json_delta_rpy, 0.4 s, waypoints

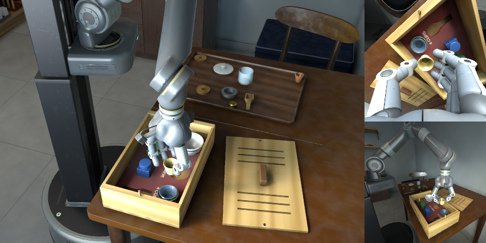R 314 -451 139, -1 2 -100, -57 82 3, 37, tips 0 -31 176, 30 26 177, 0 30 179, -30 27 177. Base. Camera 357 -1231 936, -1 77 -64, 100 2 1

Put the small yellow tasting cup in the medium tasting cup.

{"arm": {"position": {"x": -7.7, "y": -30.3, "z": -30.8}, "rotation": {"roll": -0.4, "pitch": -0.5, "yaw": -3.7}, "grip": 0.15, "thumb": {"thumb_x": 0.0, "thumb_y": 3.4, "thumb_z": -0.7}, "index": {"index_x": 0.0, "index_y": 0.5, "index_z": 0.1}, "middle": {"middle_x": 0.0, "middle_y": -6.2, "middle_z": -1.2}, "ring": {"ring_x": 0.0, "ring_y": 0.5, "ring_z": 0.1}}, "base": {"forward": 0.2, "left": 0.0, "turn_left": 0.0}}
